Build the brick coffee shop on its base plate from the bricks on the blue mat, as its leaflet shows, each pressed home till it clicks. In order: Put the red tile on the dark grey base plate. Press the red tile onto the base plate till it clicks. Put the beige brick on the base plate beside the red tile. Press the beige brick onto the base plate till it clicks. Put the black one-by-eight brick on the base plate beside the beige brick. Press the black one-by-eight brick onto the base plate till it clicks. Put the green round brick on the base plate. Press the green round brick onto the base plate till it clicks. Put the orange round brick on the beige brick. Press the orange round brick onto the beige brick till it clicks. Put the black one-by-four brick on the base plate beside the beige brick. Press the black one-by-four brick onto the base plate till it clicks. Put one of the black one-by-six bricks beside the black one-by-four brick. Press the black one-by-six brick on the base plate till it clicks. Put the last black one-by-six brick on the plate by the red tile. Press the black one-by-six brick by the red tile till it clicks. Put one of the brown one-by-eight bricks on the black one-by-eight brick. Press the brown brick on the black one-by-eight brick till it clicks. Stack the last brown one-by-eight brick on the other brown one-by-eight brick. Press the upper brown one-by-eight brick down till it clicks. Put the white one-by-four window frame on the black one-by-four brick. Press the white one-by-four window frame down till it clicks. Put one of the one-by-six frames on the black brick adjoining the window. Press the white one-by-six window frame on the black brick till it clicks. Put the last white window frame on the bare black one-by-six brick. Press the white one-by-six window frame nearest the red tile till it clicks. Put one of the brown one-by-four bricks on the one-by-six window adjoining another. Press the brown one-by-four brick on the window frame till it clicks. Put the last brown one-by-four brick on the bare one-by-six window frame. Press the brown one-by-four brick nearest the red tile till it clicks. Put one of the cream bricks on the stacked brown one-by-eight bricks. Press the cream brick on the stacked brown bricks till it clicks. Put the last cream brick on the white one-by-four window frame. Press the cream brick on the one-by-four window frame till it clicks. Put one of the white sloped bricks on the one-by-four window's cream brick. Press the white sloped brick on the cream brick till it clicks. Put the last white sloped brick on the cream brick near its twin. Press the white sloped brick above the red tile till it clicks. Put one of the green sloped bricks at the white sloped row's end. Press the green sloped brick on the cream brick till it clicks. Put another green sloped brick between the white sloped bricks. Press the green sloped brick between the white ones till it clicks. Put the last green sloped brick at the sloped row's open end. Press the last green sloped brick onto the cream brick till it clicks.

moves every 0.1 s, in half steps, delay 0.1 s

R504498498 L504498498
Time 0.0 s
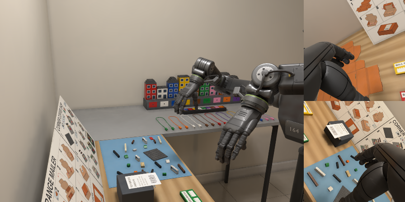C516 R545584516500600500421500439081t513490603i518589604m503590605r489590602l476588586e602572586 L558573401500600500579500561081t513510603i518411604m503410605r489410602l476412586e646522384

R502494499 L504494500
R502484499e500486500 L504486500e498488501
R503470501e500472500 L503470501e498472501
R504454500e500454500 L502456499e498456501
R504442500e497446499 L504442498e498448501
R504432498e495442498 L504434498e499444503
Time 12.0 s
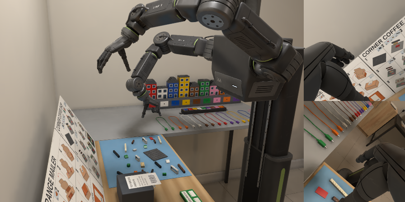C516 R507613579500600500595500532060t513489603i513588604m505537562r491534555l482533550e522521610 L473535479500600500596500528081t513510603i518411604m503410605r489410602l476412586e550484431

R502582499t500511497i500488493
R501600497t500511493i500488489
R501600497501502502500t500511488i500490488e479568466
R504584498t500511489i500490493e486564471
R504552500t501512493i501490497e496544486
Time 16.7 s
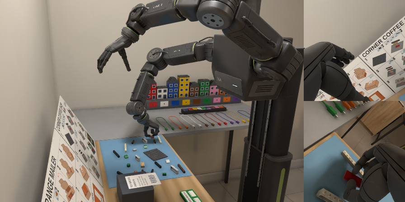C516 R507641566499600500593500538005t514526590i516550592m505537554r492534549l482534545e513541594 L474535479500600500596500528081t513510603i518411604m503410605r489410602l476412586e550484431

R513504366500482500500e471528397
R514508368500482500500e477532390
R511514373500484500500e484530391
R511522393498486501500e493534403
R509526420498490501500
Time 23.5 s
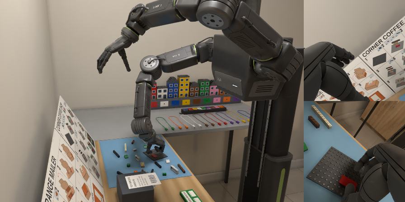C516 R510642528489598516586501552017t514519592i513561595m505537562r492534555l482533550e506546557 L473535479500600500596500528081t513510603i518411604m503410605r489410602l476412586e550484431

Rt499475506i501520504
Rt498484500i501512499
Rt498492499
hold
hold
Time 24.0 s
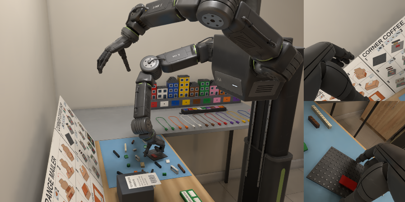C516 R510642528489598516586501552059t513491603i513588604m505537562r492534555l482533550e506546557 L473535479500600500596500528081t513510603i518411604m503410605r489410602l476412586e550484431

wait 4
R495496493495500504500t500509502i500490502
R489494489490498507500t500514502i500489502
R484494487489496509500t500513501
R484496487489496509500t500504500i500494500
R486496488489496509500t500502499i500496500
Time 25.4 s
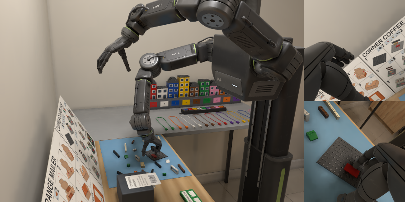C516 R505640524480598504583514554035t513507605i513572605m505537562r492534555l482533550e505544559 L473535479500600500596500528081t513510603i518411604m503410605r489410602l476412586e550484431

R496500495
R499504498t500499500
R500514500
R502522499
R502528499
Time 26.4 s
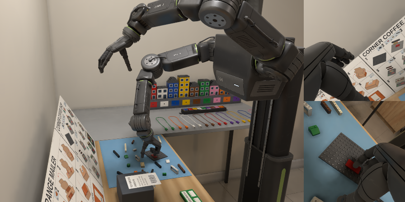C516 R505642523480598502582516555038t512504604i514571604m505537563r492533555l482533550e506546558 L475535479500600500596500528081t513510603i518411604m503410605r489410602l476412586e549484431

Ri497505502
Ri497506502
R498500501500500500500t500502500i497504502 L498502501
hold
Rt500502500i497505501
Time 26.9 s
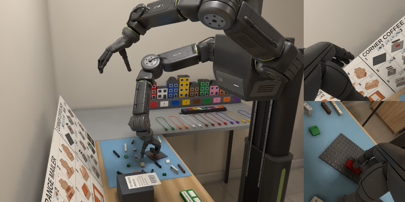C516 R504642523482598503582514555037t512504604i513571605m505537563r492533555l482533550e506546558 L474535479500600500596500528081t513510603i518411604m503410605r489410602l476412586e549484431

Ri498504500
hold
hold
Ri499503499
hold
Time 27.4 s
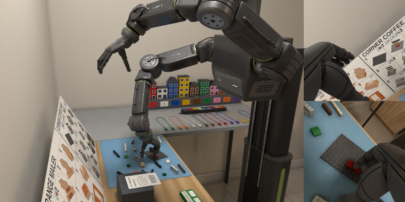C516 R504641523482598503582513555036t512506604i512573606m505537563r492533555l482533550e506545558 L474535479500600500596500528081t513510603i518411604m503410605r489410602l476412586e550484431

L500500500
Ri500503499
R504502500
R504496500
R503492501i500502499
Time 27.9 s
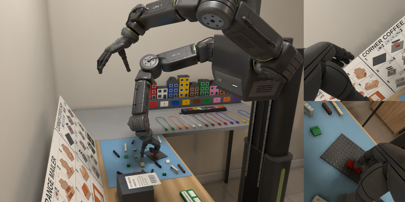C516 R504642523482598503582514555037t512506604i512573605m505537563r492533555l482533550e506545559 L473535479500600500596500528081t513510603i518411604m503410605r489410602l476412586e550484431

R502490499i501500500
Ri501498500
Ri501498501
Ri500498500
hold
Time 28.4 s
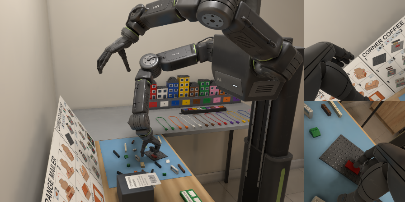C516 R504640523481598503582514555037t512506604i513573605m505537563r492533555l482533550e506544559 L473535479500600500596500528081t513510603i518411604m503410605r489410602l476412586e550484431

Rt500501500i500499500
R501496497499512498500t500504500i500494500
R499490492497528499500
R496486486495546498500t500504500
R493488483493562499500t500502500i500498500e501504523
R492490482492570497500t501508500i501493500m500500498r500501499l500500499e502508521
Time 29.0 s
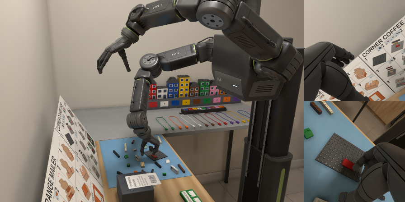C516 R503639522483598504591515540030t513510604i513567605m505537563r492533555l482533550e506545561 L473535479500600500596500528081t513510603i518411604m503410605r489410602l476412586e550484431

R491492480492574497500t500502500i500500501m500500499r500501500e505510526
R493494479492576497500i500501500e505512528
R493496479492576497500m500500501r500500501e505510533
R493498479492576497500e505508533
R491496480492574497500
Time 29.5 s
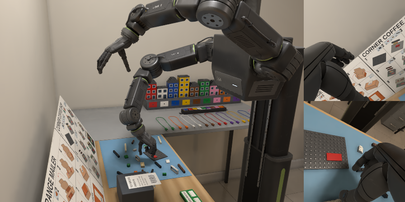C516 R502638518488599507598513486027t513512604i513566605m505537562r492534555l482533550e506546567 L473535479500600500596500528081t513510603i518411604m503410605r489410602l476412586e550484431

R491496480492574497500l500500501
R491498480492574497500
R493500479492576497500
R493500479490576498500e508500534
R493498479490576498500e508498534
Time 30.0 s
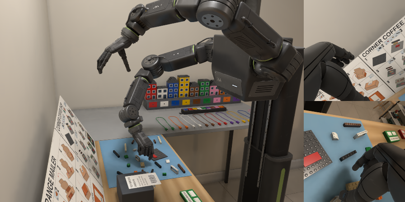C516 R500638513494600507576509436027t513512604i513566605m505537563r492534556l482533550e508548575 L473535479500600500596500528081t513510603i518411604m503410605r489410602l476412586e550484431

R492498482491574499500e506496530
R494500481492574497500e506496525
R494502481492574497500
R495502483492568497500
R496502484493556499500
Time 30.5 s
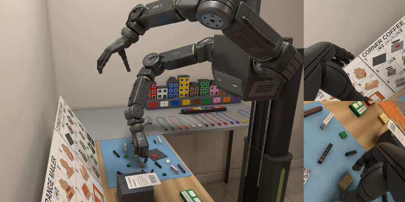C516 R498638509499600503532503405027t513512604i513566605m505537563r492534556l482533550e509546581 L473535479500600500596500528081t513510603i518411604m503410605r489410602l476412586e550484431

R498502490496536500500
R501500493497518499500
hold
R504498498500502500500
hold
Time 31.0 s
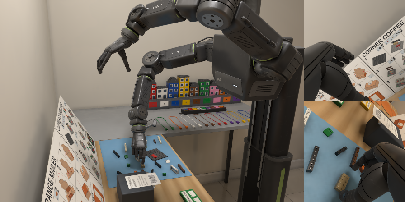C516 R497639507501600500511500401027t513512604i513566605m505537563r492534556l482533550e509544581 L473535479500600500596500528081t513510603i518411604m503410605r489410602l476412586e550484431

hold
hold
R502516499
R502532499
R504536500
R504526500
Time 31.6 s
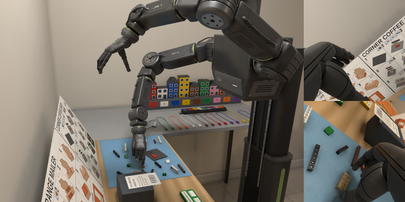C516 R497641507500600501511501401027t513512604i513566605m505537563r492534556l482533550e509546581 L473535479500600500596500528081t513510603i518411604m503410605r489410602l476412586e550484431

hold
R504504498
R502500499
hold
Ri500501500
hold
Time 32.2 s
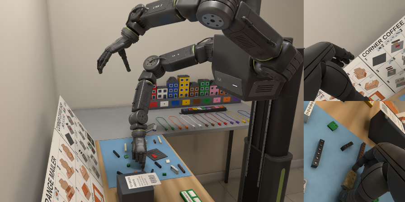C516 R497644507500600500511500401027t513512604i513566605m505537563r492534556l482533550e510549580 L473535479500600500596500528081t513510603i518411604m503410605r489410602l476412586e550484431

Rt500505500i500495500
hold
Rt500505500
R502500499t500504500i500495500
Rt500504500i500495500
Rt500504500
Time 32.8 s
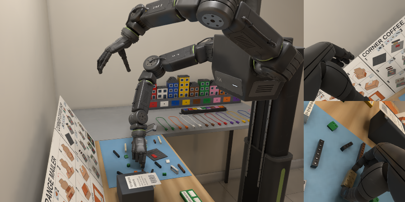C516 R497644507500600500511500401020t513518605i513564605m505537562r492534556l482533550e510549580 L473535479500600500596500528081t513510603i518411604m503410605r489410602l476412586e550484431

Rt500504500i500494500
Rt500504500
Rt500501500i500497500
R501502502501500502500t500505499i501493499m500500499r500500499l501500499
Rt500508498i501489498m500500497r500500497l501500498
hold
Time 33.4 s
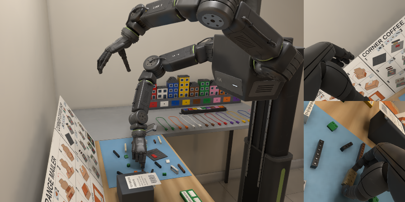C516 R497644507500600500511500401016t513521605i513563606m505537562r492534555l482533550e510549580 L474535479500600500596500528081t513510603i518411604m503410605r489410602l476412586e550484431

Rt500509498i501488498m500500497l501500498
Rm500500497r500500498l500500498
Rt501508498r500500498
Rm500500497r500500498l500500498
hold
Rm500500497r500500498l500501498
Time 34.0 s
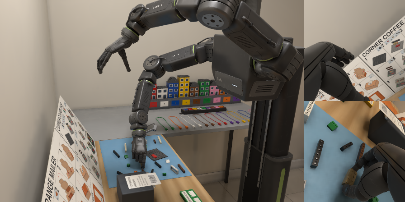C516 R497644507500600500511500401015t513523604i512563606m505537556r492534551l482533546e510549580 L474535479500600500596500528081t513510603i518411604m503410605r489410602l476412586e550484431

hold
hold
R511488515500494500500m500501498r499501498l500501498
R520476531500486500500
R533470553500476500500e510478550
R545472570500466500500e520482563
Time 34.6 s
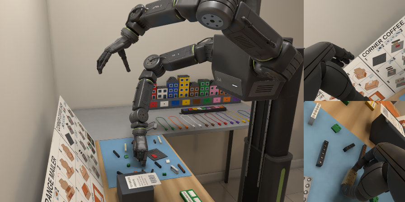C516 R499642510500600500516500401016t513522604i512561606m505538553r491535548l482535543e511548583 L473535479500600500596500528081t513510603i518411604m503410605r489410602l476412586e550484431

R554482581502462499500r500501499
R556488587502458499500
R557496589502458499500
R555502588500460500500
R546512572500466500500
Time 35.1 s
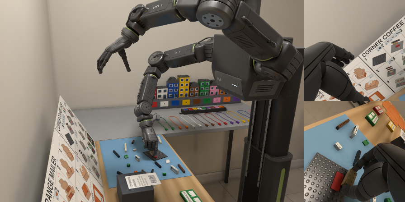C516 R509639528499600500542501409016t513522604i512561606m505538553r491536547l482535543e516545597 L473535479500600500596500528081t513510603i518411604m503410605r489410602l476412586e550484431

R535520552502476499500
R521516528501486497500
hold
R503502503
hold
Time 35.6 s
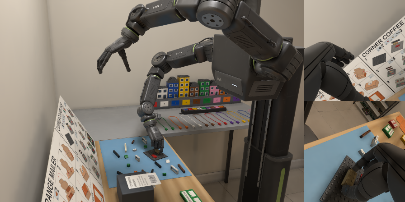C516 R515642536500600500554500416016t513522604i512561606m505538553r491536547l482535543e521547603 L473535479500600500596500528081t513510603i518411604m503410605r489410602l476412586e550484431

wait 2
R502500499498500501500
R502502499498498501500
R502504499
R502504499
hold
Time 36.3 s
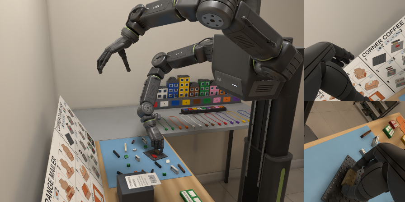C516 R515643537500600499555499416016t513522604i512561606m505538553r491536547l482535543e521547603 L473535479500600500596500528081t513510603i518411604m503410605r489410602l476412586e550484431

R502502499
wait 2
R501500497
R503496497
hold
R503498497
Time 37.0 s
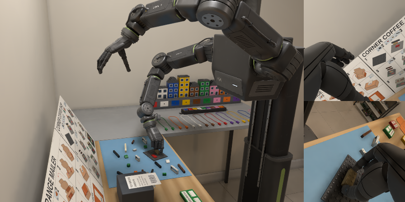C516 R515643536500600499555499417016t513521604i512561606m505538553r491536547l482535543e521548603 L473535479500600500596500528081t513510603i518411604m503410605r489410602l476412586e549484431

R502500499
R502502499
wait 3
Rt500505499i501495499
R502500499t500499500i500499500
Ri500501500
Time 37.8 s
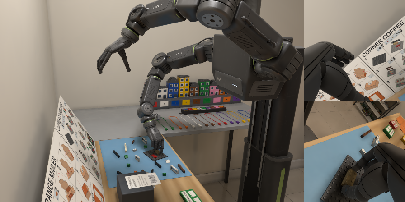C516 R514643536500600499555499417016t513521604i512561606m505538553r491536547l482535543e521548603 L473535479500600500596500528081t513510603i518411604m503410605r489410602l476412586e549484431

Rt500499500i500502500
R504498498t500499500i500503500
R504494498t500497500i500503500
R502484499t500492500i500505500m500499504r500500502l500500501
R502474499t500493500i500503500m500500505r500499503l500498505e495482504
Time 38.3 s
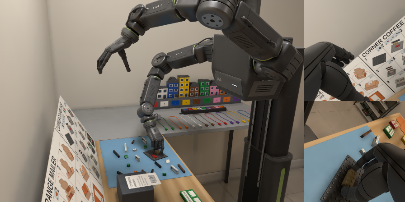C516 R515643536500600499555499417021t513518604i512565606m505538553r491536547l482535543e521548603 L473535479500600500596500528081t513510603i518411604m503410605r489410602l476412586e550484431

R502476499m500500506r500498504
Rm500500505r500499505l500499502
Ri500499500m500499504l501500501
Rm500499503r500500503l501500501
hold
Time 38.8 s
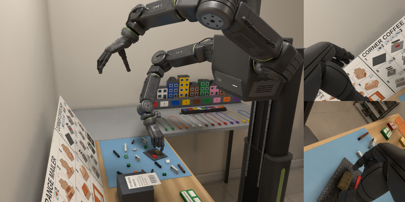C516 R514640536500600499555499417027t513512604i512567606m505536562r492534554l482533548e521545604 L473535479500600500596500528081t513510603i518411604m503410605r489410602l476412586e550484431

Rm500500501r500500502l500500501
R496498506505502496500l500500502
R486498519511502491500
R479498526516502487500
R478498525514500487500
R485500517511500491500
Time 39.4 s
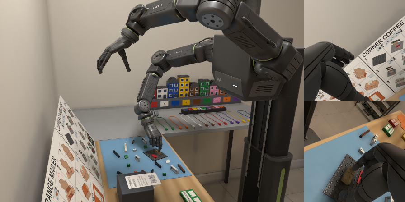C516 R512640540505600505554502416027t513512604i512566606m505536562r492534556l482533550e520545603 L473535479500600500596500528081t513510603i518411604m503410605r489410602l476412586e550484431

R495502509
R500510504
R501518502
R501526502500500500500
R499532503
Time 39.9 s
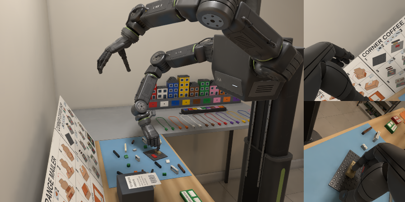C516 R511641541509599508554502416027t513512604i513566605m505536562r492534556l482533550e519546601 L474535479500600500596500528081t513510603i518411604m503410605r489410602l476412586e550484431

R500536504
R498534505i499502500
R498526505
R500512504i499503502
R502498504e496488500
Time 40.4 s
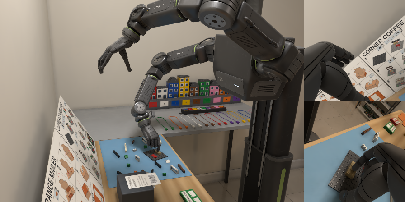C516 R511642541510599506555500416027t513512604i513565603m505536562r492534556l482533550e520548601 L474535479500600500596500528081t513510603i518411604m503410605r489410602l476412586e549484431

R501488502i499503502e494480502
R503486501
R504486498i499502501
Ri499500500
Ri500499500
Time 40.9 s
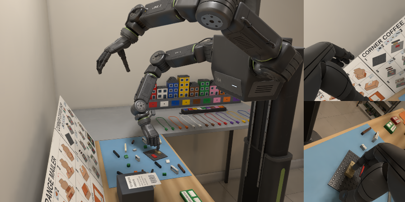C516 R510640542509599508554502416028t513512604i512569606m505536562r492534556l482533550e519545602 L473535479500600500596500528081t513510603i518411604m503410605r489410602l476412586e550484431

Ri501498499
hold
R497498499t500497500i500502500
R478496494497500503500t500492500i500509500
R451492488494502507500t500486500i500514500
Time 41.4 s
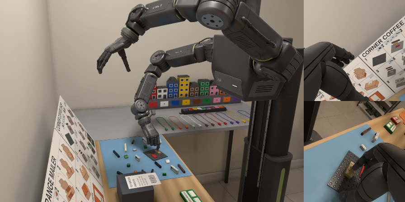C516 R510639541508599508554503416031t513509605i513570606m505536562r492534556l482533550e519545601 L473535479500600500596500528081t513510603i518411604m503410605r489410602l476412586e550484431

R419492482490502513500t500484500i500516499
R395494477489504515500e483514464
R381498475488504518500e480518454
R376500474487504521500e479524446
R376502474487504521500e481530439
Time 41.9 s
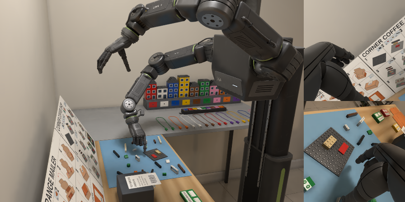C516 R490639537500600501553501415055t512493604i512585605m505536562r492534556l482533550e517547597 L473535479500600500596500528081t513510603i518411604m503410605r489410602l476412586e550484431

R380504473487504521500e480536428
R395508477488502518500e483538425
R416510481491502515500
R450508489
R475504493
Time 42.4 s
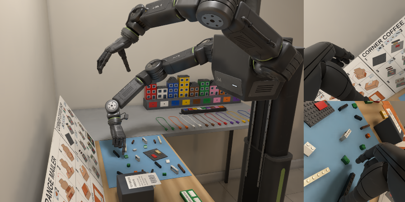C516 R467640533488599493551500414055t512493604i512585605m505536562r492534556l482533550e513554583 L473535479500600500596500528081t513510603i518411604m503410605r489410602l476412586e550484431

hold
R502498499499500503500
hold
hold
hold
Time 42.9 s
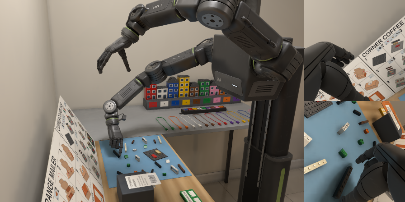C516 R465641532486599492551500414055t512493604i512585605m505536562r492534556l482533550e513555580 L473535479500600500596500528081t513510603i518411604m503410605r489410602l476412586e550484431

R504508498t500505500i500493501
R504518498
R504520498i500494500
R504514498t500504500i500496500
Rt500505500i500496500
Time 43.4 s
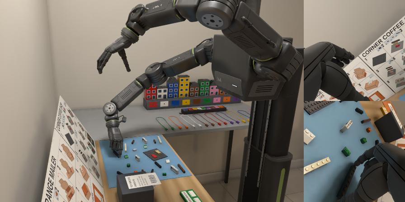C516 R465644532486599492551500414047t513498605i513578605m505536562r492534556l482533550e513557578 L473535479500600500596500528081t513510603i518411604m503410605r489410602l476412586e550484431

Rt500505500i500495500
Rt500504500i500495500
Rt500502500i500498500
Rt500507501i500494501m500500499r500500499l500500499
R502500499t500510501i500492501m500500497r500500497l501500498
hold
Ri501491500m500500497l501500498
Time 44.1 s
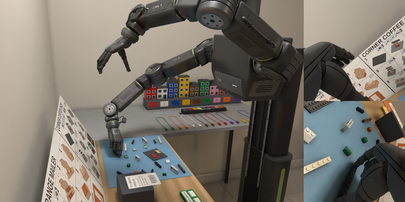C516 R465644532486599492551500414041t512502605i512575606m505536561r492534555l482533549e513558577 L473535479500600500596500528081t513510603i518411604m503410605r489410602l476412586e550484431

Rm500500497r500500498l501500498
Rr500500498
Rm500500497r500500498l500500498
hold
R512484502m500500498r500500498l500500498
R525458502
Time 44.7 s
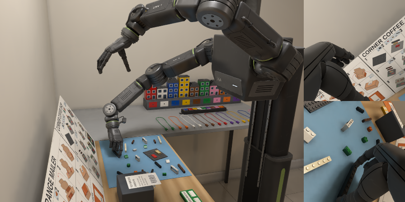C516 R465644532486599492551500414041t513503605i513575606m505537556r492534551l482533546e513558577 L473535479500600500596500528081t513510603i518411604m503410605r489410602l476412586e550484431

R557436506m500501498r500500498l500501498
R595430510500498500500e518428610
R632440514500496500500e530430611
R652456516t501509500r500501499l500501499e539442601
R659472517499496498500e543456586
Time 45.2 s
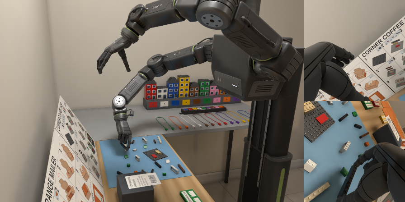C516 R478634534485599493551501414041t512502605i513574606m505537553r492534549l482534544e516547595 L473535479500600500596500528081t513510603i518411604m503410605r489410602l476412586e550484431

R661486516e544466573
R657498516499496498500
R651514514499496498500r499501499l500501500
R619536510
R576562505
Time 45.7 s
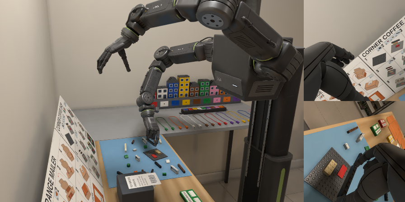C516 R510632537485599492553501415041t513503605i513574606m505538553r492535548l482535543e525540611 L473535479500600500596500528081t513510603i518411604m503410605r489410602l476412586e550484431

R533566501
R511546500
hold
hold
hold
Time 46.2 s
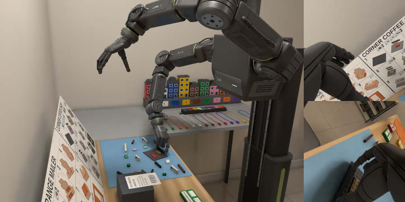C516 R519642538486599492554501416041t513503605i513574606m505538553r491535547l482535543e526546610 L473536479500600500596500528081t513510603i518411604m503410605r489410602l476412586e550484431

hold
hold
R502500499497500503500
R502502499495500504500
R504504500
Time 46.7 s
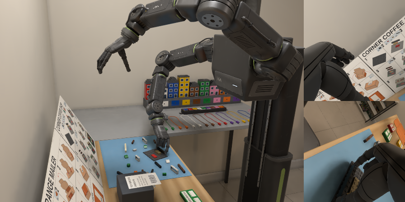C516 R519642538485599491554500416041t513503605i513575606m505538553r491535547l482535543e526546610 L473535479500600500596500528081t513510603i518411604m503410605r489410602l476412586e550484431

R504504500497498503500
R504504498
R501504497
hold
hold
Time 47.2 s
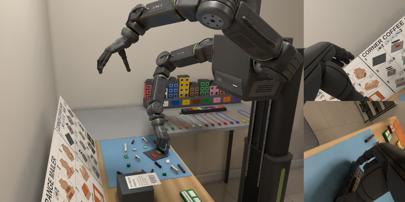C516 R519643538484598489555500416041t513502605i513574606m505538553r491535547l482535543e527547610 L473535479500600500596500528081t513510603i518411604m503410605r489410602l476412586e550484431

hold
R501498497
R501496497
hold
hold
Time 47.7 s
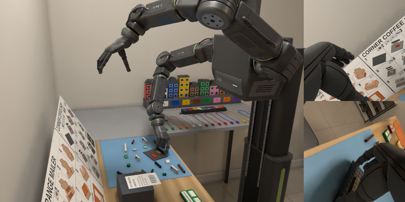C516 R519643538484598489555500416041t513502605i513574606m505538553r491535547l482535543e527547610 L473535479500600500596500528081t513510603i518411604m503410605r489410602l476412586e550484431

R504500498
R504502498
hold
hold
R502500499
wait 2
Rt500507500i500494500r500501500
